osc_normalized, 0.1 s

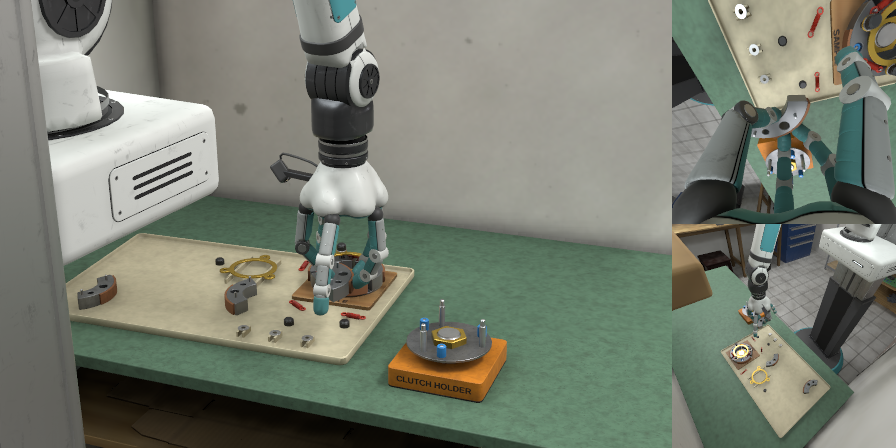R 530 -6 98, 0 1 -100, 52 -85 -1, 21, tips 0 -18 146, 89 -29 146, 10 15 146, -10 15 146, -89 -29 145. Base. Camera -559 -677 667, 79 49 -37, 52 -85 -2

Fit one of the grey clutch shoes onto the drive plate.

[0.020, -0.141, 0.015, 0.004, 0.002, 0.038, 0.93, 0.000, 0.000, 0.000, 0.000, 0.000, 0.000, 0.000, 0.000, 0.000, 0.000, 0.000, 0.000, 0.000, 0.000, 0.000, 0.000, 0.000, 0.000]
